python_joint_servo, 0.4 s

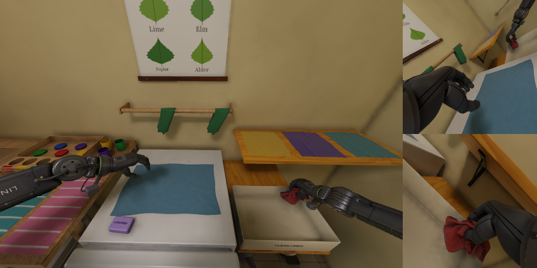R joints 62 80 -91 96 40 -14 49, 532 -429 111, 25 3 -97, 96 10 26, 9, tips 11 29 104, 18 51 105, 3 52 105, -11 48 103, -24 47 92. L joints 102 79 -109 117 -64 23 149, 498 221 282, 27 -32 -91, -59 69 -42, 29, tips 12 -19 105, 18 -60 106, 3 -60 105, -10 -61 102, -24 -62 92. Torso joints 716. Base. Head 0 32. Camera 143 0 669, 85 0 -53, 0 -100 0
right.servo_j([1.088, 1.399, -1.594, 1.678, 0.690, -0.253, 0.854])
right.gripper.move(0.009)
right.move_thumb(0.011, 0.029, 0.104)
right.move_index(0.018, 0.051, 0.105)
right.move_middle(0.003, 0.052, 0.105)
right.move_ring(-0.011, 0.048, 0.103)
right.move_little(-0.024, 0.047, 0.092)
left.servo_j([1.776, 1.380, -1.909, 2.044, -1.114, 0.406, 2.593])
left.gripper.move(0.029)
left.move_thumb(0.012, -0.019, 0.105)
left.move_index(0.018, -0.060, 0.106)
left.move_middle(0.003, -0.060, 0.105)
left.move_ring(-0.010, -0.061, 0.102)
left.move_little(-0.024, -0.062, 0.092)
torso.move(0.716)
base.move(0.000, 0.000, 0.000)
head.move(0.001, 0.551)

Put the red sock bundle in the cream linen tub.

right.servo_j([1.050, 1.339, -1.624, 1.570, 0.730, -0.121, 0.764])
right.gripper.move(0.000)
right.move_thumb(0.015, 0.050, 0.096)
right.move_index(0.017, 0.039, 0.101)
right.move_middle(0.004, 0.046, 0.103)
right.move_ring(-0.010, 0.045, 0.102)
left.servo_j([1.776, 1.381, -1.909, 2.045, -1.114, 0.406, 2.593])
left.move_thumb(0.012, -0.018, 0.105)
